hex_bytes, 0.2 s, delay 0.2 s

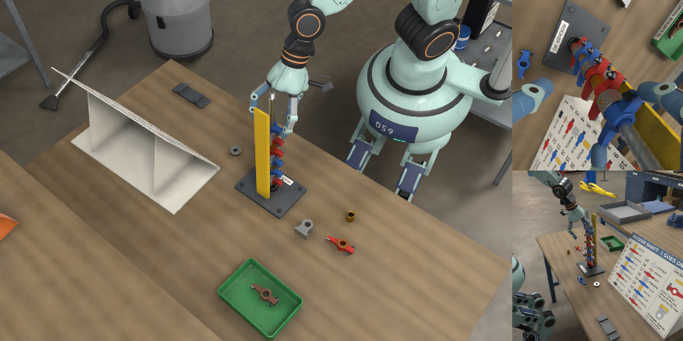R 29 915 827, -24 93 -28, -61 -37 -70, 88, tips 0 -56 147, 43 27 147, -42 26 147. Base. Camera 1171, -2 80 60, 100 2 0

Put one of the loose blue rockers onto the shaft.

8057F57FD8008008006F580080080081E8167FD7DB8187FA800800800
